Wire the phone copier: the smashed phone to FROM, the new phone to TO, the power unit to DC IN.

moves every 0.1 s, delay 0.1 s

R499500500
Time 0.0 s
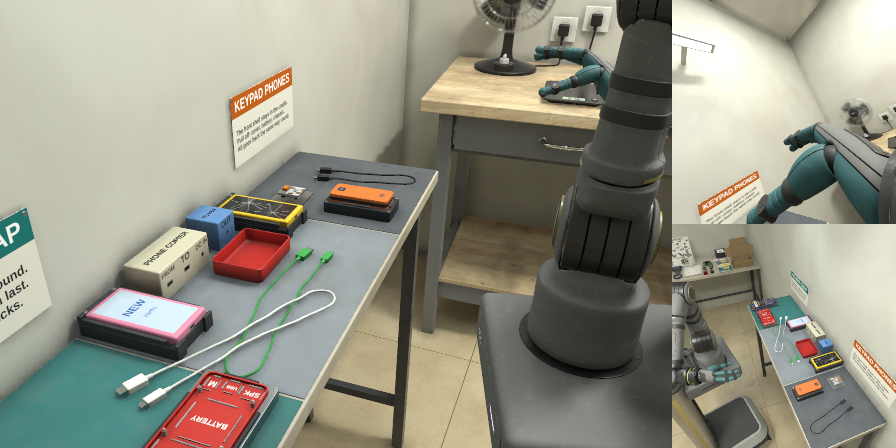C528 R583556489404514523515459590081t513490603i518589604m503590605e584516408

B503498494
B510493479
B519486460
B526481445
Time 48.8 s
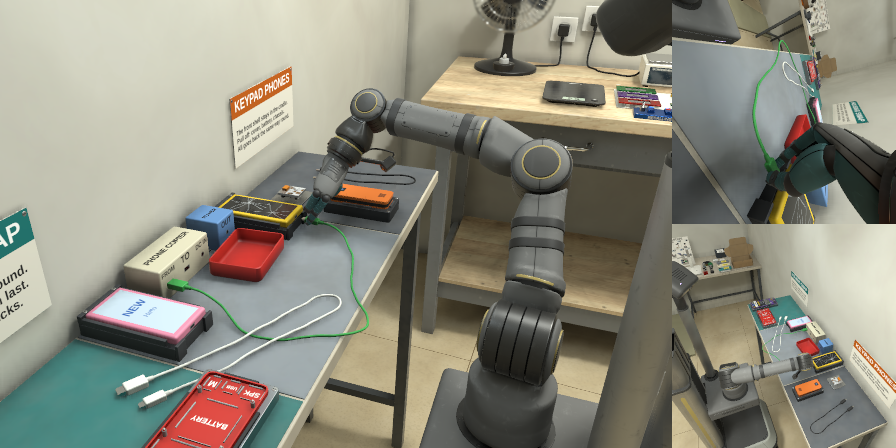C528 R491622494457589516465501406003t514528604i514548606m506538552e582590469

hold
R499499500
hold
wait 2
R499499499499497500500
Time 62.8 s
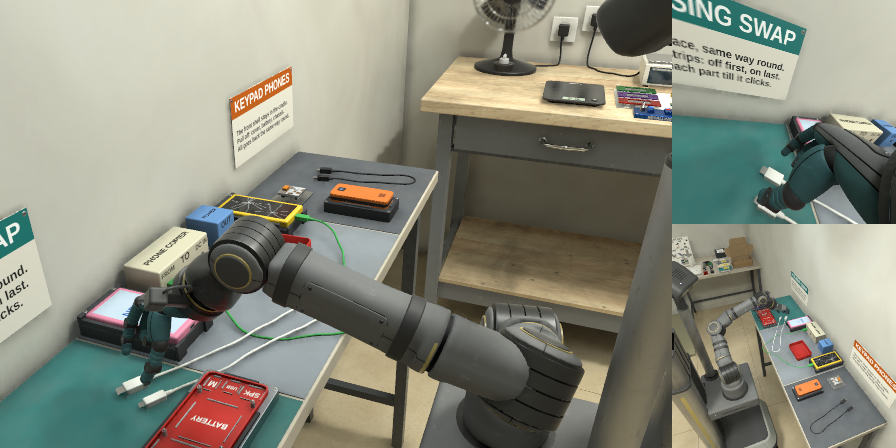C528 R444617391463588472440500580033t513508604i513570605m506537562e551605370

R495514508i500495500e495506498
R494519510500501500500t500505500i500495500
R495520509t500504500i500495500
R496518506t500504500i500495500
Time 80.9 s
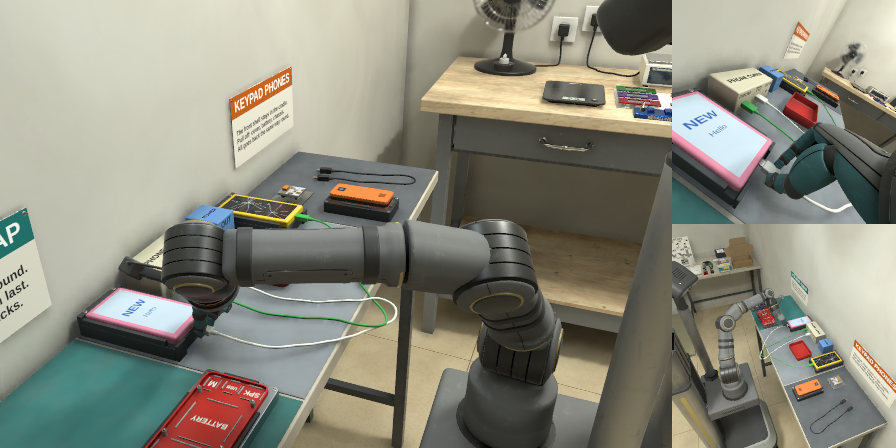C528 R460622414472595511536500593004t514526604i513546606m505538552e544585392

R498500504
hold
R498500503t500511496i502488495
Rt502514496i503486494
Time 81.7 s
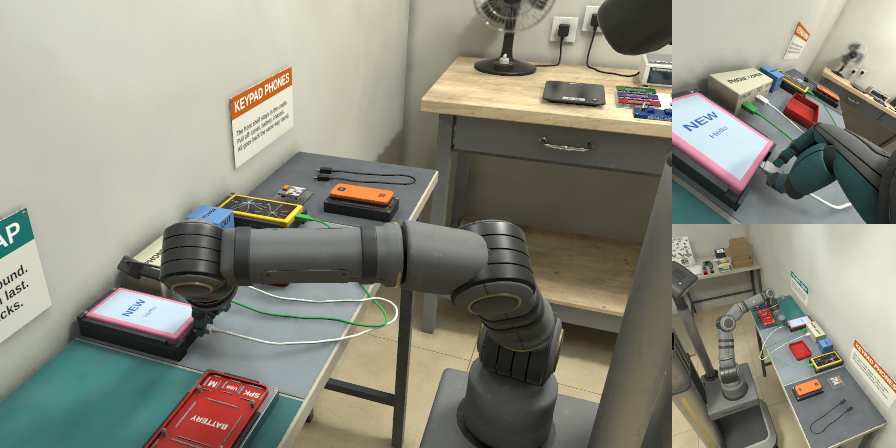C528 R459622414472595511536500593003t513527604i515547606m505538552e543585392

hold
Rt504522490i504476487
R498500501500502500500t504525489i505474485
R496500501500505500500i505473485
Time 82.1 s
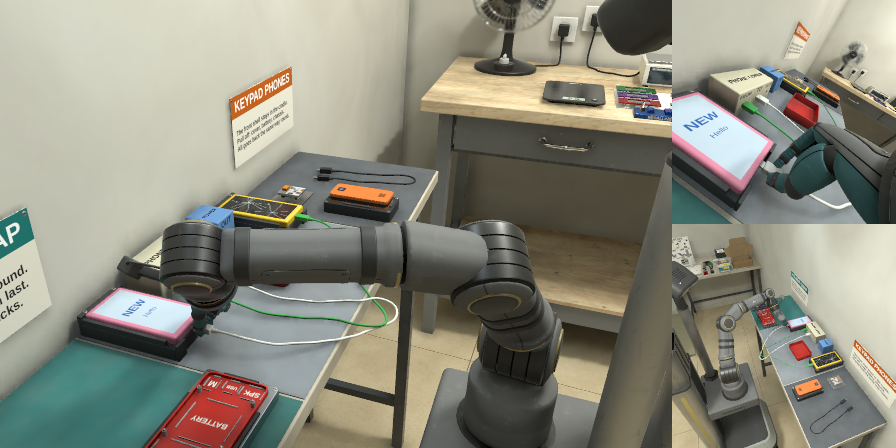C528 R459622414472595511536500593002t513527604i514546606m505538552e543585392

R495500502500507500500
R494500502500507500500
R494500502500507500500
R493501502500506500500
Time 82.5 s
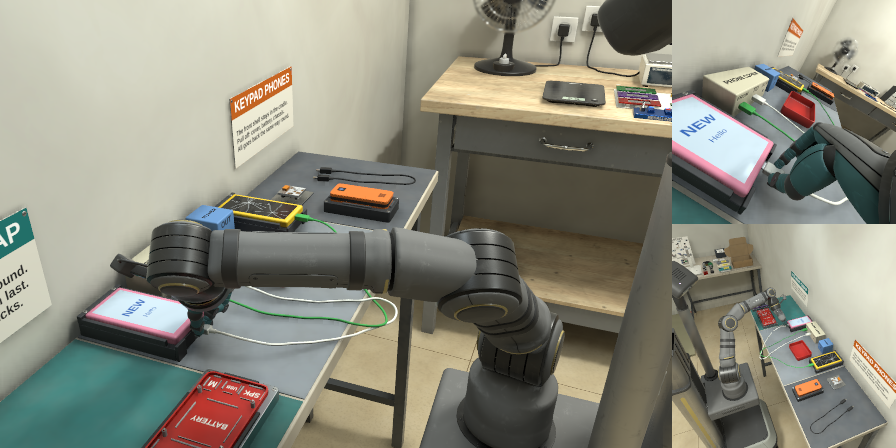C528 R458621414473595513543500590002t512527604i514546605m505538552e540588391

R493501503500506500500
R493501503500505500500
R494501502500504501500t508525489
R495501502
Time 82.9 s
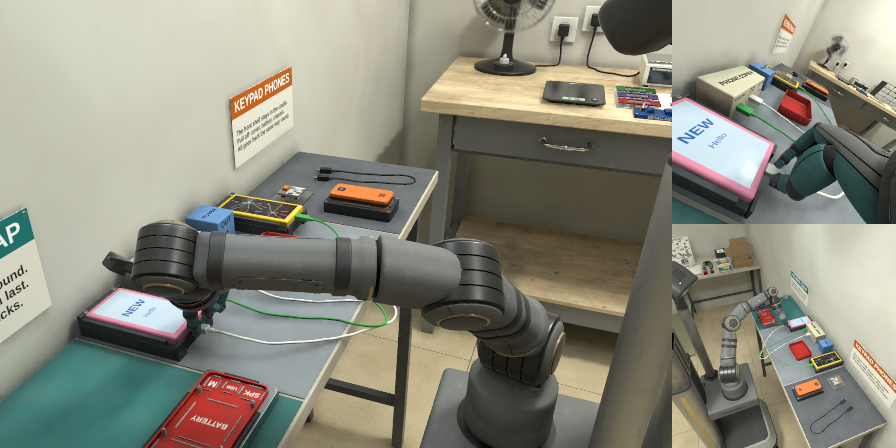C528 R457621415474595515549499587002t509528603i514546606m505538552e536590391

hold
hold
R497501502500500500500t505513496i503486494
R499500501t501500500i500499500
R500500501t500499500i499501500
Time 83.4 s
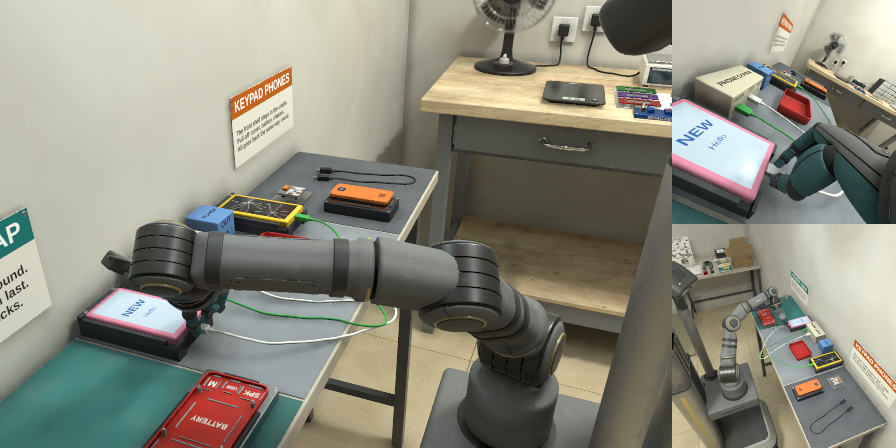C528 R457622415474595515550500586002t509528603i514547606m505538552e535591391

R502499501t501498500i499501500
R504498500t501498500i500501499
R506497499t501498500i500502499
R510495497t502492500i499511499m500499504
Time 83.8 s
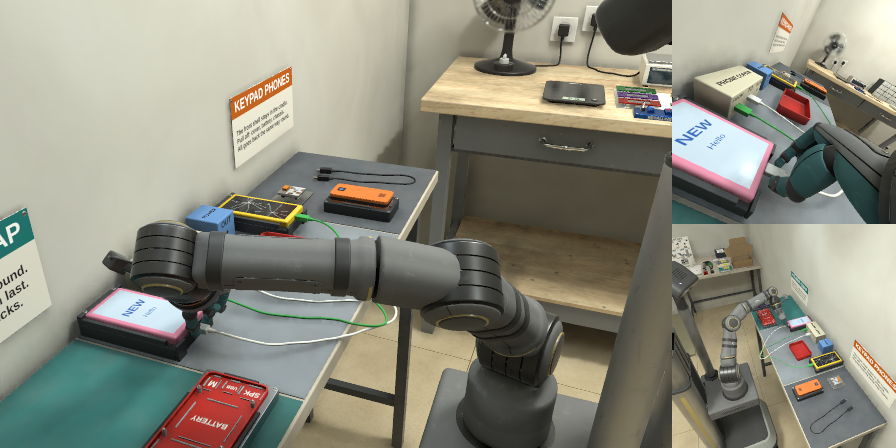C528 R458621414474595516550500586006t509525603i514549606m505538552e536590391

R512493496t502491501i499512500m500499503
R512493497t502494501i499508500m500499506
R510494498t502499501m500500505
Rm500500505
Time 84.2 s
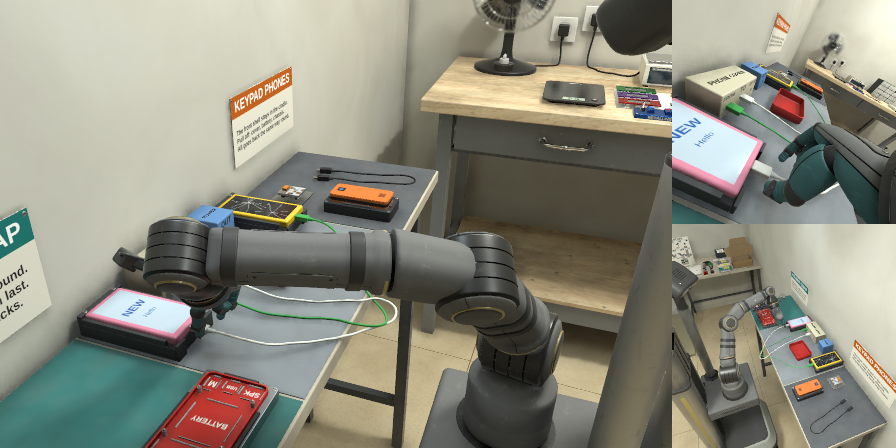C528 R462619413474595516550500586018t511517604i513560605m505536557e539588391

Rm500500502
Rm500500502
Rm500500502
hold
R500499502t500498500i500502500
R501496506t500492500i500508500
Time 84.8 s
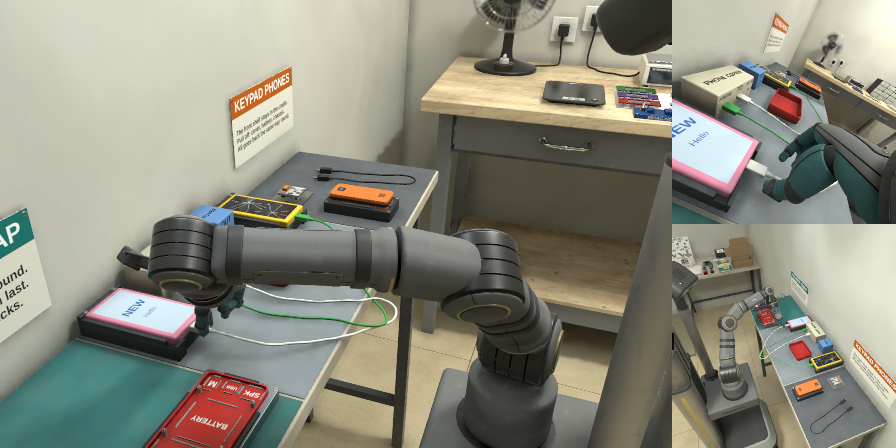C528 R463619413474595516550500586017t513518605i512561605m505536562e541587391

R503492513500499500500i500507500
R507492530500497500500
R511493547500495500500
R515496563500493500500
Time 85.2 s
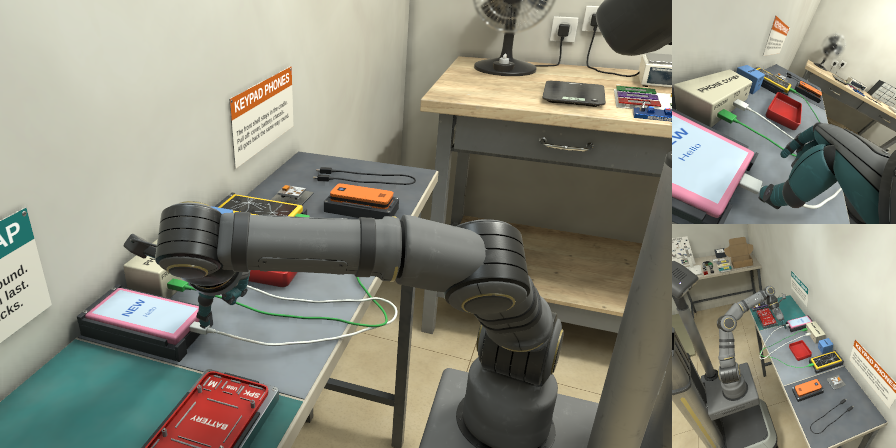C528 R464617418474595515549500587028t512511605i512568605m505536562e542586392

R518498572500493500500
R519500576500492500500e527477537
R518500577500492500500
R518500576500492500500
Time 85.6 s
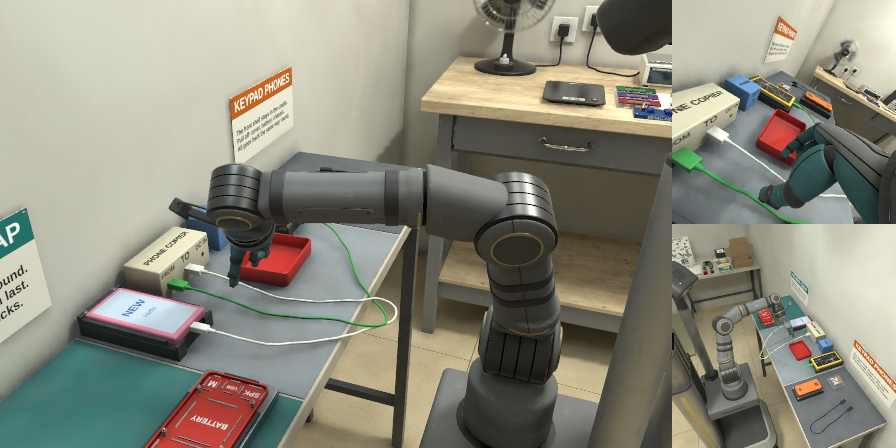C528 R470616442472595512541500591029t512511605i512568605m505536562e552577403

R518500576500493500500
R518501576500493499500
R518501577500493499500
R518500577501492500500
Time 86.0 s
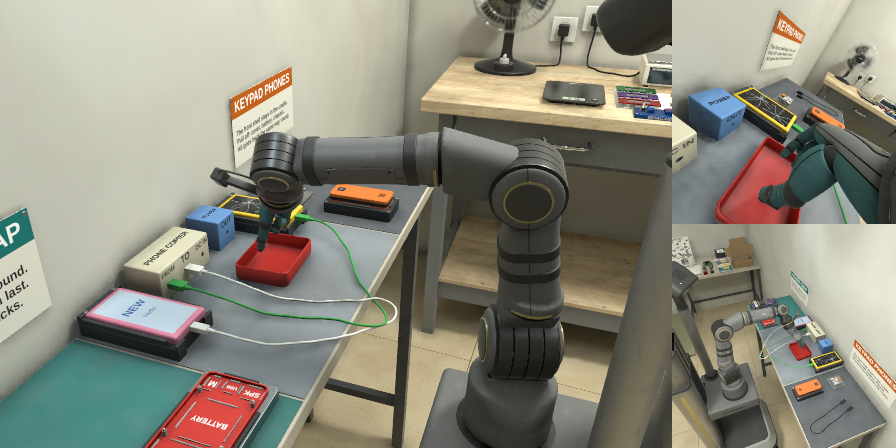C528 R476616468472596509532501595029t512511605i512568605m505536562e559572418

R519499577501492500500
R519499577501493500500
R519499577500493500500
R518499577500493501500
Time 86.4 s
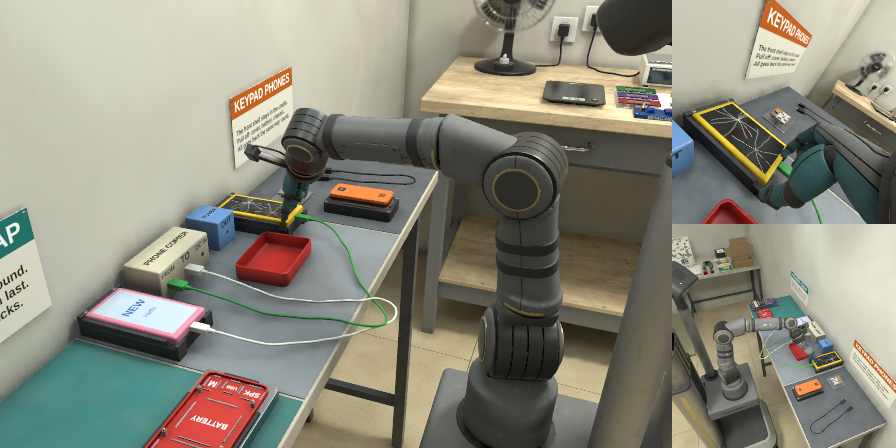C528 R482616491472596507524500597029t512511605i512568605m505536562e560571423

R519499577501492501500e507506549
R519499576501492500500e507510551
R518500576501492500500e505514552
R517500574501493500500
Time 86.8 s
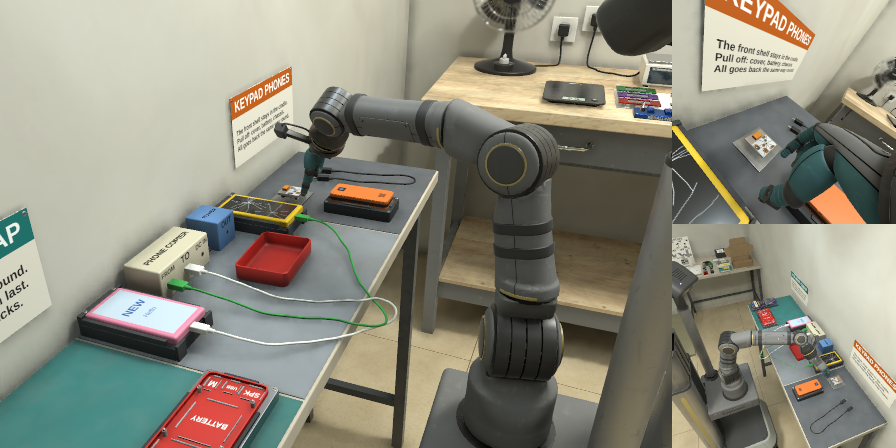C528 R488616517471596504515501599029t512511605i512568605m505536562e563573441

R517500572501494500500
R515501561501495500500
R512502548500495500500
R508504531
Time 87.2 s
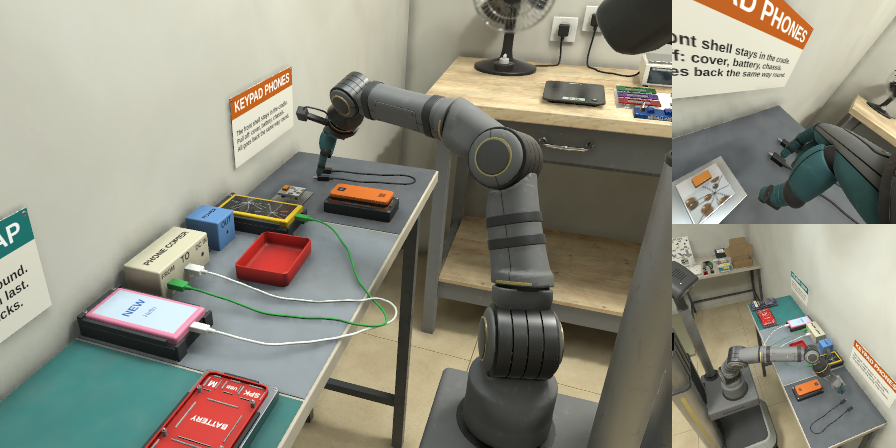C528 R495616543471596501506500600029t512511605i512568605m505536562e564581459

R504504518
hold
R500501503
hold
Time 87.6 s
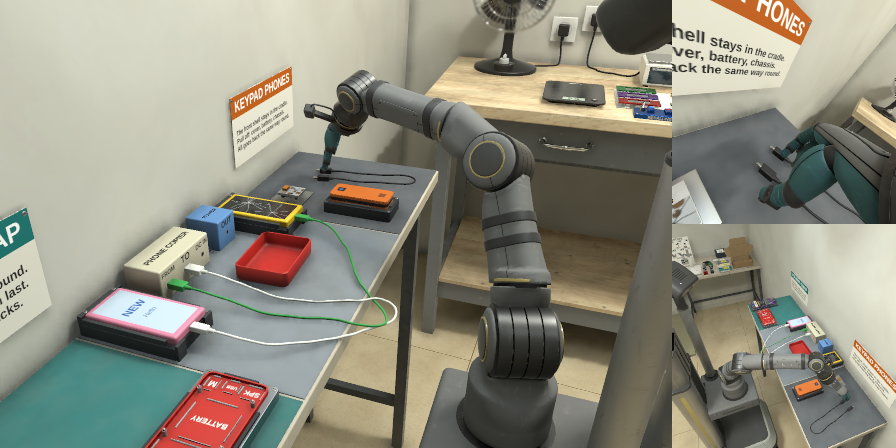C528 R497617550471596501504501600029t512511605i512568605m505536562e564585465

hold
R499503502500501500500t500507500i500495500
R499507505501502500500
R499514509501504500500t500506500i500495500
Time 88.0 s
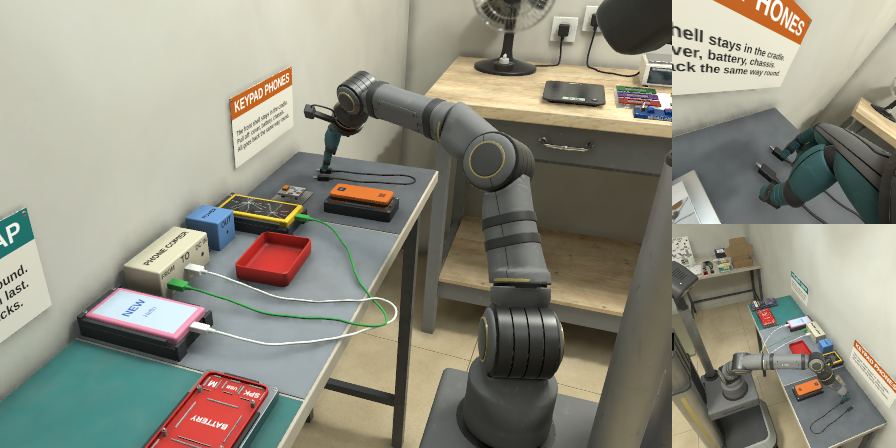C528 R497618550471596501505500600025t512514605i512565605m505536562e564585466

R499519511501506500500t500505500i500495500e498508509
R499520510500506500500t500505500i500495500e499508509
R499518506t500505500i500495500e500506506
R499514503t500505500i500495500e501503503
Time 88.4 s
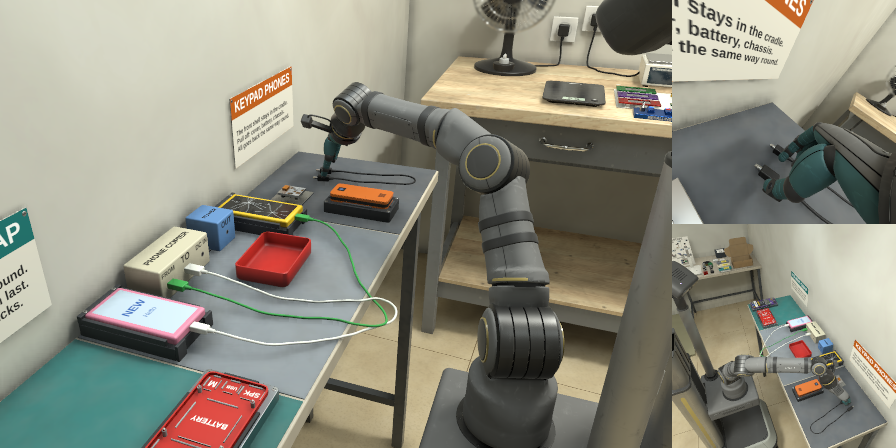C528 R496624554471596503511500599015t513520605i513560605m505536562e563587468

R499510501t500505500i500494500e502502502
R500506500t500505500i500494500e502501502
Rt500505500i500494500
Rt500506500i501494500
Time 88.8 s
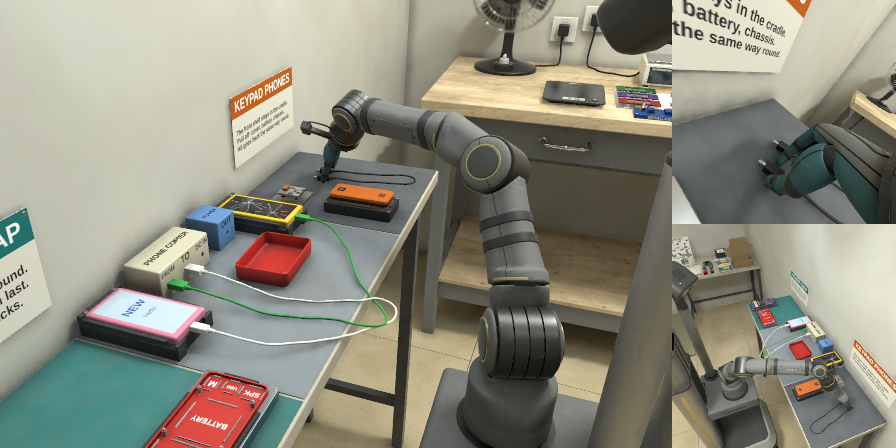C528 R496627554471596504511500599008t513524605i513554606m505536562e563588469

Rt500506500i501494500
Rt500507499i501494500
Rt500506498i501495498
Rt501514495i502488495m500500498
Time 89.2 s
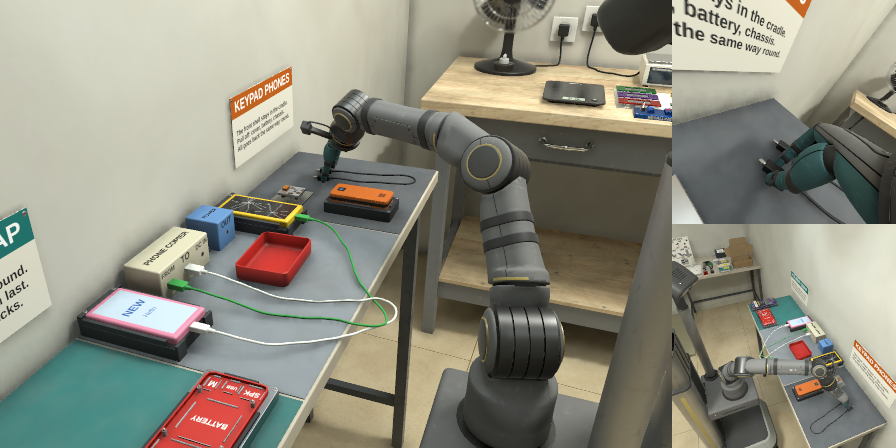C528 R496627554471596503511500599003t513527606i513549606m505536562e563588469

Rt501521491i503482491m500500497
Rt502523491i504481491
Ri503480491m500500497
hold
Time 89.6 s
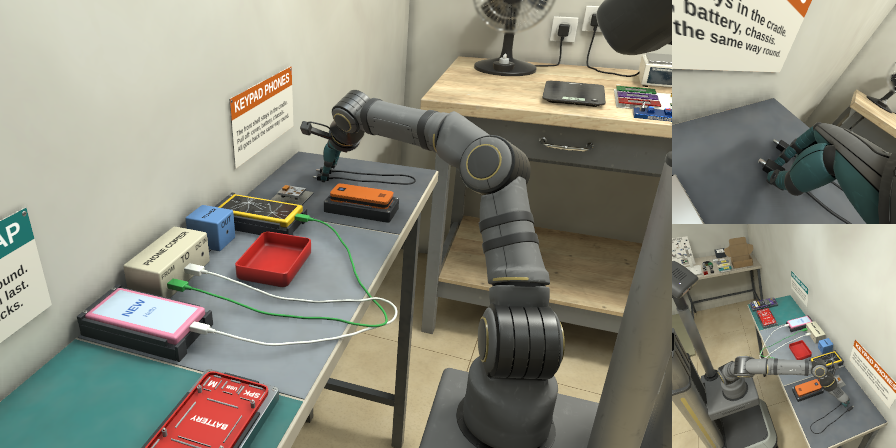C528 R496627554471596503511500599000t513529605i513548605m505536559e563588469

Rm500500497
R500500501
R500497501
R499490499500501500500m500500498
R497479494t501519493i503482492m500500498
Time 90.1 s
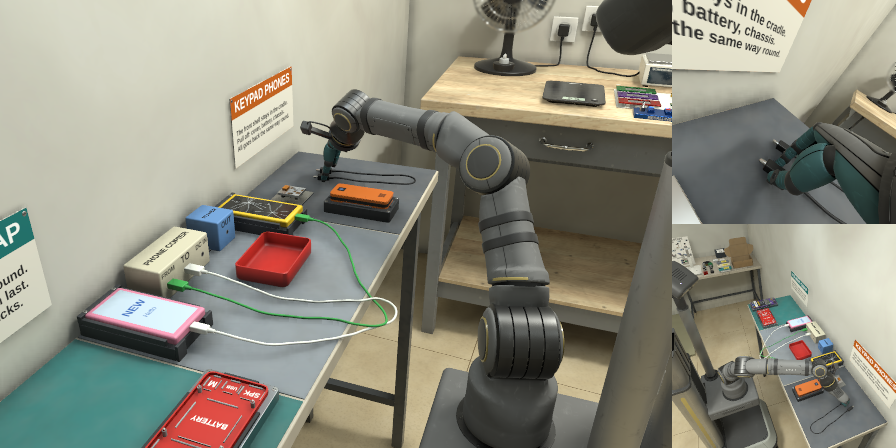C528 R496627554471596503511500599000t513529605i513548605m505537556e563588469

R494466486500502501500t501513496i502488495m500500498
R490454476501503501500t501510497i501490496m500501498
R485450463501505502500t503510497
R480454451500505501500
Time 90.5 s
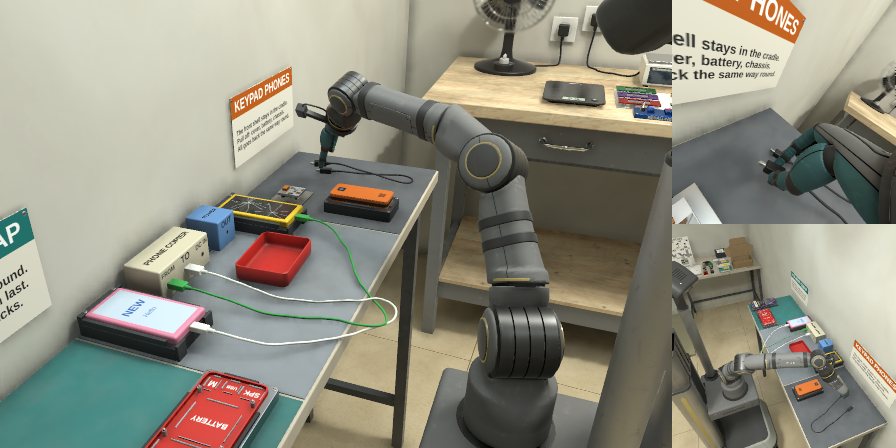C528 R494615549470595505514500599001t512529605i514548605m505537553e562586467

R475466441500505501500
R472480434500505501500
R471492431500505502500
R471498429500505502500
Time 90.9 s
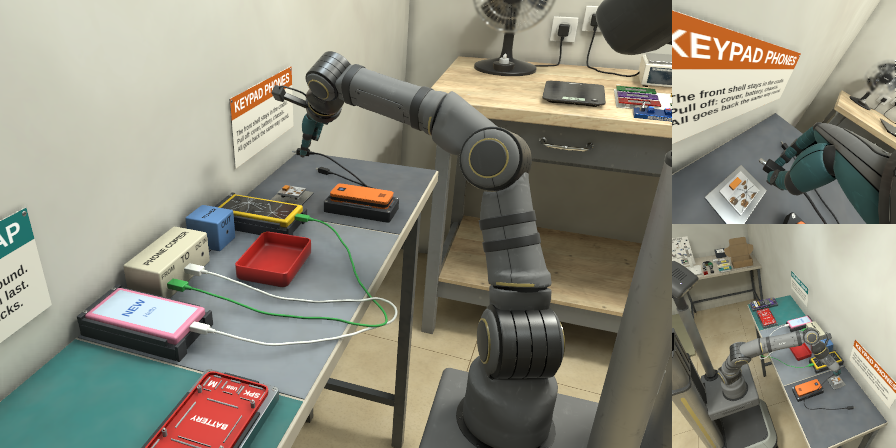C528 R486604529469595507520499598002t513529605i514548605m505538553e560580457

R471500430500505502500t502513496i502488496e493488467
R471500429500505501500t502511496i502489496e491492472
R470503430499505501500t502510497i501490497e489495479
R471509431499505501500
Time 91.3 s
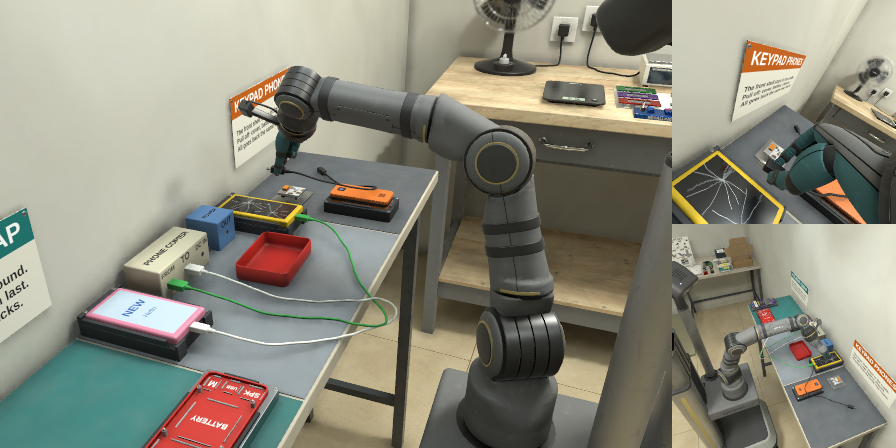C528 R476604504467594510526499596001t513529605i514549606m505538553e558575445

R473520437500505501500
R478534447500505501500
R483542462500504501500
R488540477
